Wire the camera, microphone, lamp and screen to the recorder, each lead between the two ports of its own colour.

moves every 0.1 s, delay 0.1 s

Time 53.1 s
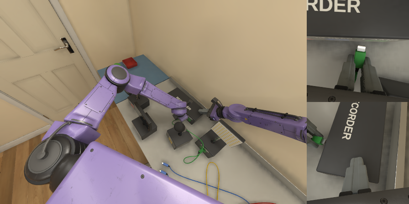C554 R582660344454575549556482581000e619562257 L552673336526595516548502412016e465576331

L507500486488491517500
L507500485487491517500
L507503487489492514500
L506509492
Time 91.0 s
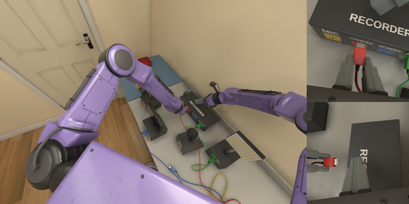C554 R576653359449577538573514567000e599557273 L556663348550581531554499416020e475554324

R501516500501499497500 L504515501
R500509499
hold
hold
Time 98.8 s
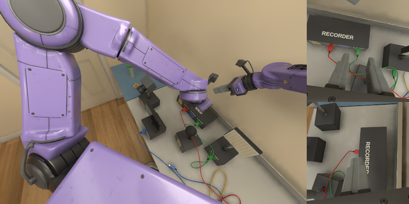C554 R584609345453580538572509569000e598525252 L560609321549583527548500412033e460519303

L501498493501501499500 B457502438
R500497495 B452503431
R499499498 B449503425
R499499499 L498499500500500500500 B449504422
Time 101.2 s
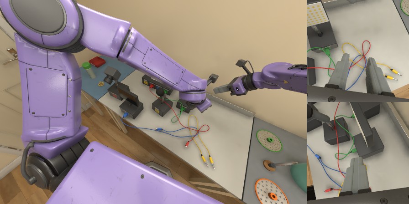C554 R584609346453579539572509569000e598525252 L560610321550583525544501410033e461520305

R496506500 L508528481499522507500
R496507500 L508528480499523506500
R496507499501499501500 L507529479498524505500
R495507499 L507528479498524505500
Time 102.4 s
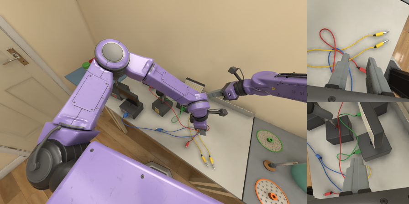C554 R579617345449577538568510572000e600529254 L568639300540590481464497407033e472550324

R492512499500498502500 L507527480497523498500e514535504
R493512499501498502500 L507527480496523497500e512536503
R493512499501498502500 L507527480496524496500
R493512499 L507527480496524495500
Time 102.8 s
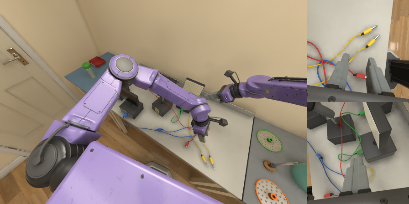C554 R576622345447576537566511574000e602532256 L571649293534587465437494423033e477566326

R493512499500498501500 L507527480496523495500
R493511499 L506527481495523495500
R493510499501498501500 L506527480495522494500
R494510499 L506527481494522493500
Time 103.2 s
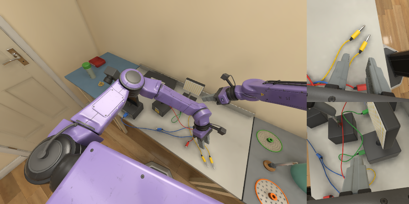C554 R574626344445576536565511575000e602534257 L573658286528583452418495443033e482580325

R494509499501498501500 L505527480494522492500
R494508499 L505528482495519493500
R495508499500499501500 L504527483496515494500
R496506499 L503519489497509496500
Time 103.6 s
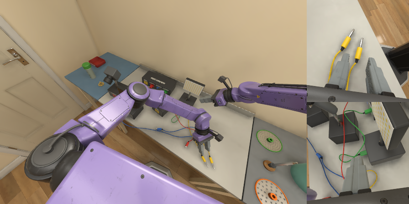C554 R571629344444575535563511577000e603536258 L575668279522578441407499464033e486592320

L501510494
hold
hold
hold
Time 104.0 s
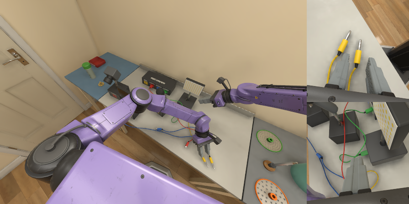C554 R571630344443574535563512577000e603537259 L575670278521576439405500467033e487595319

L501512495501501500500
L502522489
L503525486
L503519489500501500500
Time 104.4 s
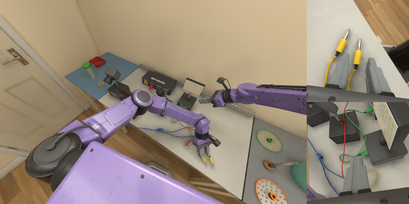C554 R571630344443574535563512577000e603537259 L576675276520577439405500468033e488596317

hold
hold
hold
L500500500500500500467
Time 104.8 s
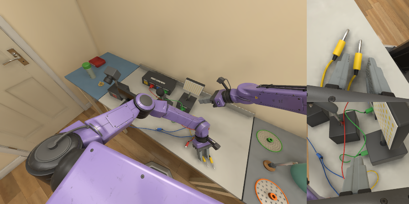C554 R571630344443574535563512577000e603537259 L577678274520577439405500469033e490600315

hold
hold
hold
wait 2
R498502501 L499489500500499500500
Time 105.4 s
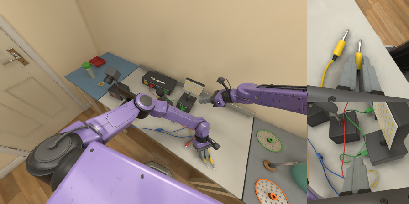C554 R571630344443574535563512577000e603537259 L577678274520577439405500469013e490600315

R496505501 L500476500501497501500e497480510
R493508502 L500459501503492503500
R491509502 L500449503504487506500
R490511502 L496443509505483507500
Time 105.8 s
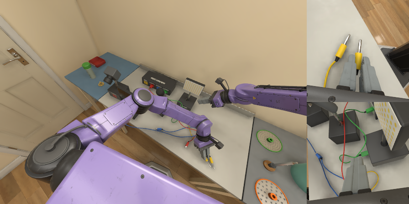C554 R570632344443574535563512577000e603537260 L577670274522578442407499464013e489594317

R489512502 L491441515505481507500
R488514502 L486441522506480507500
R487515503 L483443526505480507500e475442512
R485516504 L482444529505480506500
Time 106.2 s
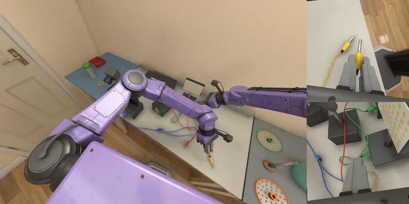C554 R565637345443574535563512577000e602541263 L573648281528585454419495441013e481571325

R484517504 L481445530505479506500
R484517504 L480446531505479505500
R483517504 L479446532505478505500
R483516504 L479447533504479504500
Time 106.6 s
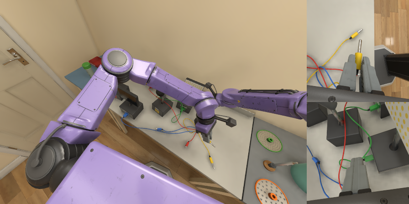C554 R560643347443574535563512577000e601544267 L566629291533589467437495423013e470554326

R482516505 L478447534504478503500
R482516505 L477449535504478503500e463461490
R481515506 L475450536504478502500e462463487
R481514506 L472454538504478502500
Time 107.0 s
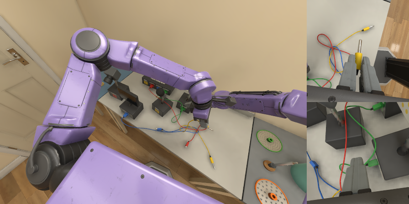C554 R555647348443575535563512577000e599547269 L559614301536591479456497410013e461544324

R481512508 L469459540504478501500
R480511508 L464471543503478500500
R480510510 L460485545503478499500
R479508511 L458506542503478499500
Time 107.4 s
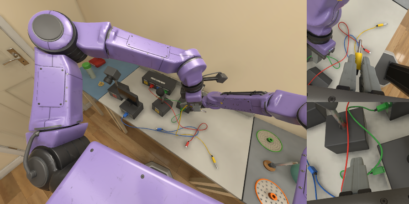C554 R548652351443574535563512577000e596551273 L549601315540591493480501402013e446534320

R480507512 L459525537503478498500
R480505512 L461540531503478498500
R481504512 L462547526503478497500
R481502513 L463549522503478496500e479502495
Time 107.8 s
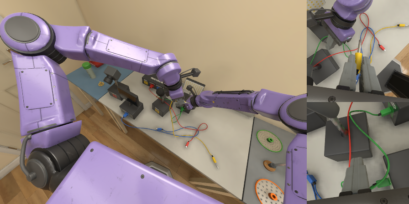C554 R541654355443575535563512577000e591554277 L535609327543590506506504400013e433535318

R482502513 L463550519503478496500e483502496
R483501512 L463551517503478495500
R484501511 L463552515502479494500
R486500510 L463552513502479493500
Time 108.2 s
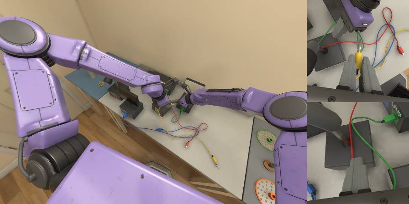C554 R535655359443575535563512577000e585557280 L522626334544587521532507405013e426536317

R487501509 L463552512502479493500
R489502508 L464551512502479492500
R492504506 L464551512503479491500
R495507503 L466549512503480491500
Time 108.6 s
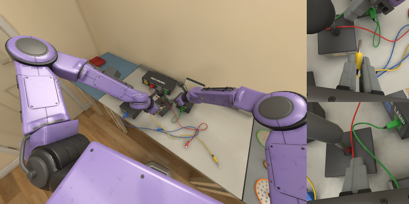C554 R530655362443575535563512577000e580559282 L508646338545582535557504418013e416552321

R498508501 L468546511503482492500
R500509500 L478539510502486493500
R501507500 L488533508502491495500
R501507500 L497521505
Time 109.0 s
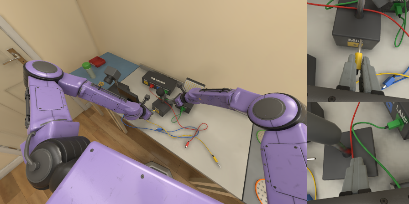C554 R530658363443574535563512577000e580561283 L500659342545578544570500429013e409565321

R501507500 L500510503501498499500
hold
hold
L500500500
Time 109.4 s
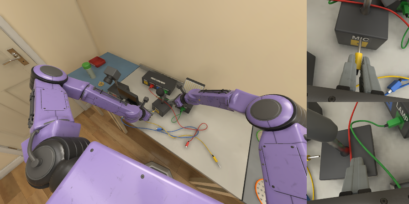C554 R530660363443574535563512577000e580563283 L500663343545576547572500431013e409570322

hold
hold
L500512500
L500524500499500501500
L500529499
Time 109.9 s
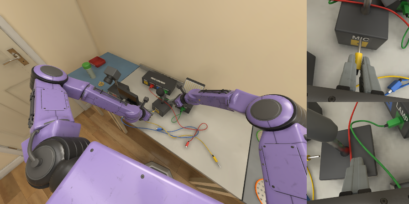C554 R530660363443574535563512577000e580563283 L500663343545576547572500431013e409570322

L501523500
L502514501
L503506503
L503502504
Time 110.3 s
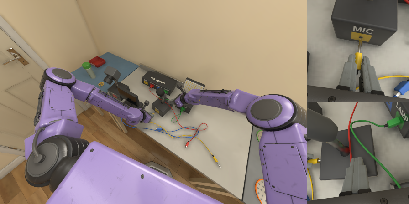C554 R530660363443574535563512577000e580563283 L500672343544577546572500431013e413575324

L503500504
L504500504
L504500504
hold
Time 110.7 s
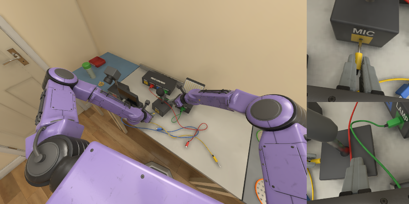C554 R530660363443574535563512577000e580563283 L501672344544577546572500431013e414575325

hold
hold
hold
L503500503
L505500505
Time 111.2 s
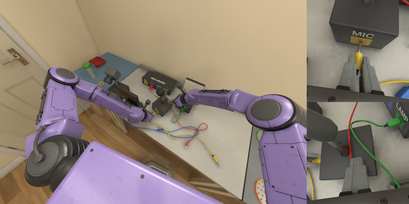C554 R530660363443574535563512577000e580563283 L502672345544577546572500431013e415575325

L508499508
L509499509
R500503499 L511499511
R499506499 L512499512
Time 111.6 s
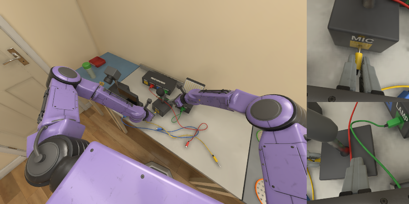C554 R530660363443574536563512577000e580563283 L504672347544578545572500431013e417574326

R499508499 L512499512
R499510498 L514499515
L516499517
R498510498 L515500516
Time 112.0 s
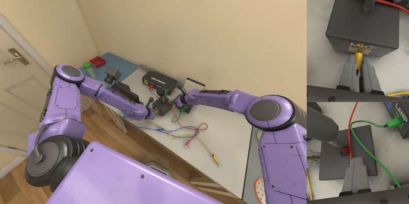C554 R531660364444574537564510576000e581564284 L507673350543578545572500431013e422574329

L512500513
L511499512502501498500
R499510498 L511499511
hold
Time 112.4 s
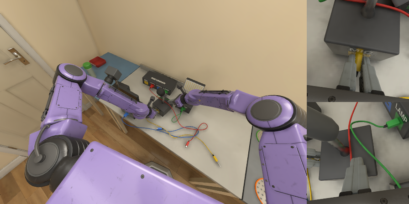C554 R531660364444574537564510576000e582564285 L508673351542579544572500431013e423573330

hold
R498507498 L505499506
R498503498 L501499501502501498513
R499500498 L500499500
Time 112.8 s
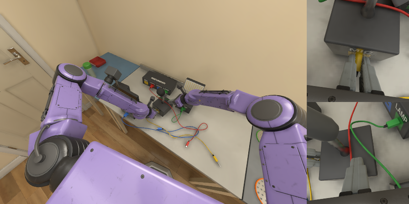C554 R531660364444574537564510576000e582564284 L508672351543579544572500431015e423573329

R499497498
L498500499501500499500
hold
R499499500
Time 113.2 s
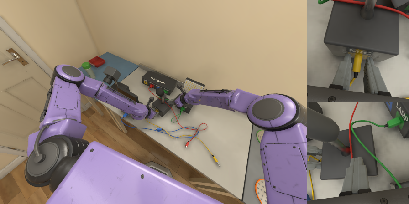C554 R530659362443574535563512577000e580562283 L507672350544578545572500430026e420574328

L500500500
R500500501
R501500500
hold
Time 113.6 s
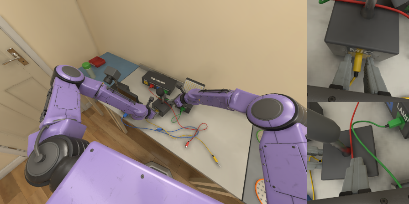C554 R529659362443574535563512577000e580562283 L507672350544577545572500430026e420574327

L500500499
L500500499
hold
hold
R500489500500501501500 L497490496
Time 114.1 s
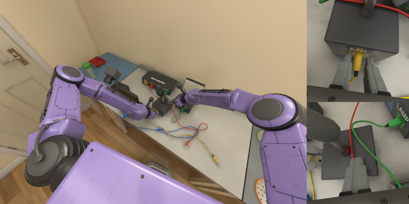C554 R530659362443574535563512577000e580562283 L507672350544577545572500430026e420574327

R503477498500503502534 L494481492500501500500
R510463494500509504500 L492475487500505501500
R518455488500514506500 L493477483499510503504
R525450485500518508500 L499488478498516505500
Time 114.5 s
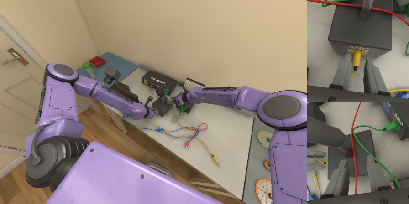C554 R533649361444572540569514571034e585554279 L504666346545578543569501427030e415569325

R528448483499518509500 L506501473497519507500
R529447482499519510500 L511511470497520507500
R529447481499519511500 L512515469497521506500
R529447479500519512500 L511515469498521505500
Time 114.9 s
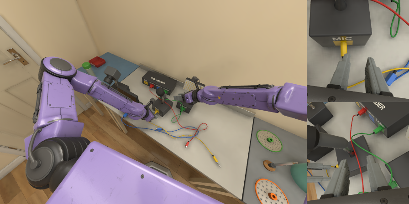C554 R541633356446567551580522556034e594544271 L506667338547582532553503415030e418565326

R528447478500518512500 L509514468498521504500
R529447477500518513500 L506508469498521503500
R529447477500517513500 L500501470498521503500
R529448477500517514500 L493492473498521502500
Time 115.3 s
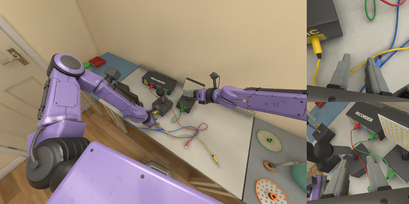C554 R552613347450559564586536536034e608533250 L509671326550585516527502404030e426562328

R528449478501516513500 L488487476498521502500
R527452479501514512500 L490492482498518501500
R524458481501511510500 L495501487498515501500
R517472488500507506500 L499506493
